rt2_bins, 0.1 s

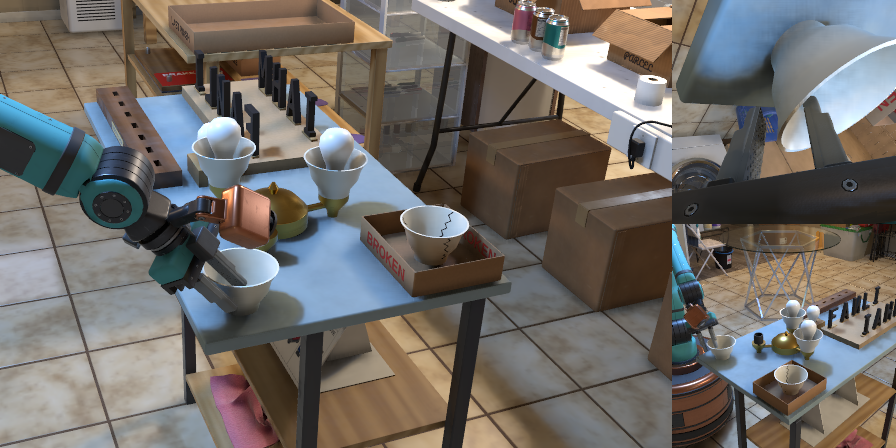R 599 -156 49, 63 -14 -76, 59 73 36, 32. Camera 261 -1155 726, 39 79 -47, 91 -42 5

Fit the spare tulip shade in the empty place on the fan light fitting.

0 128 128 128 128 128 128 195
